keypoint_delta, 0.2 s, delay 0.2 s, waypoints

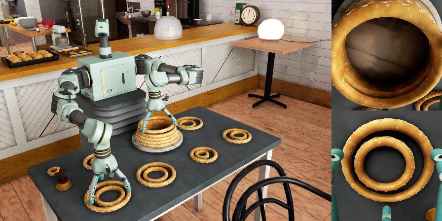R -243 721 940, 0 100 1, -100 0 7, 142, tips 0 -82 147, 71 41 146, -71 41 147. L -66 671 1376, 2 100 0, 99 -2 -16, 142, tips 0 95 138, 83 -48 137, -83 -48 137. Base. Camera 759, -1 40 92, 100 3 0

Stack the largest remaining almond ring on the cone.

R500500496500500499500500499t500499500i500500500m500500500 L499500500500500499500499499t500483507i479512510m521512509 B500499499
